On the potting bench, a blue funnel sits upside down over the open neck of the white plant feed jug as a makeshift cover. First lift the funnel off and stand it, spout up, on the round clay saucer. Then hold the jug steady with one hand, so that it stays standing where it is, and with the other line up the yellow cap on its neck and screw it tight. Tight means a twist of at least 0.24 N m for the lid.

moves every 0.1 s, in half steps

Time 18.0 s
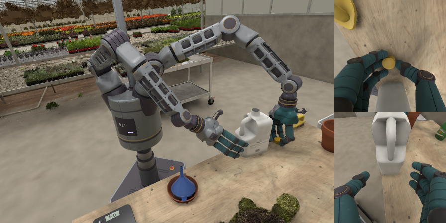C529 R570673456576561522528500404144t500412732i537584735m500584735r463584735e437535471 L649692476500600501509501400041t500530731i537480732m500461734r463481732e582539535

R529510512 L497468508
R544516518 L495444504i500503499m500518495
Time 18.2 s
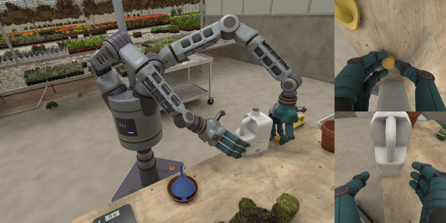C529 R574675457576562522528501404144t500412732i537584735m500584735r463584735e440537471 L649689476500600501509501400041t500529731i537481731m500460735r463481732e581537535

R551516520e553536524 L492424501
R549516519 L486408502
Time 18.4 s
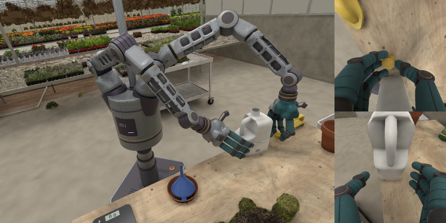C529 R580678458575562523529501404144t500412732i537584735m500584735r463584735e444540473 L648681476501600500509500400041t500529731i537481731m500460735r463481732e579531536

R544514517t500503500i500498500m500498500r500498500 L479396502
R538510513t500509500i500493500m500493500r500493500 L473386503501498502500
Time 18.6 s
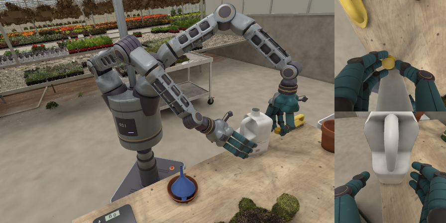C529 R583679459575562523529501404143t500413732i537584735m500584735r463584735e449543475 L647674476501600500509500400041t500529731i537481731m500460735r463481732e575524537

R533506512t500512500i500489500m500489500r500489500 L470382501499494503500
R524502510t500510500i500489500m500489500r500489500 L470382500500492504500
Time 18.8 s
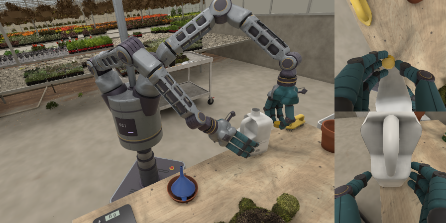C529 R588680461575562523529501404127t500421732i537576735m500576735r463576735e451545477 L643659476502600500512499401041t500529731i537481731m500460735r463481732e570515538

R514500507t500507500i500489500m500489500r500489500 L470382501500490504500t500488497m500520495r500501500
R508496503t500504500i500498500m500489500r500489500 L468382500502488504500
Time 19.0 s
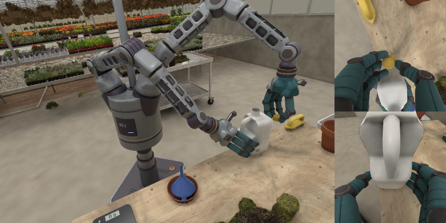C529 R589681461575562522528501404118t500424732i537572735m500571735r463570735e452546477 L640648475502600500515499401041t500529731i537481731m500460735r463482732e564507538

R504498505t500505500i500502500m500495500r500495500 L466382501502488504500
R503498507t500507500m500502500r500495500 L457386500500488504500
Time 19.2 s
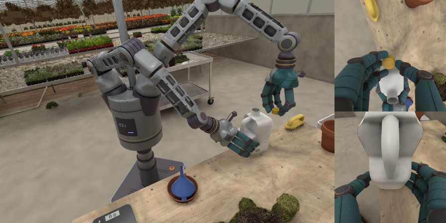C529 R590681461576562522528500404115t500426732i537573735m500569735r463567735e452547477 L636637475502600500520499402041t500529731i537481731m500460735r463482732e558499537

R503498507t500501500i500499500m500499500r500499500 L451390501500488504500
Rt500501500i500495500m500496500r500497500 L433406500500488506500
